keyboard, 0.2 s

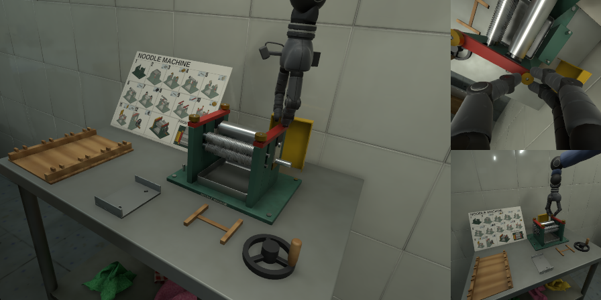R 164 194 651, -1 100 0, 6 0 100, 12, tips 0 -19 176, 15 17 178, -15 15 178. Camera 1193, 4 42 91, 100 -8 0

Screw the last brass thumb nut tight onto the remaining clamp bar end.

> a1 w1 k1 e21 x12
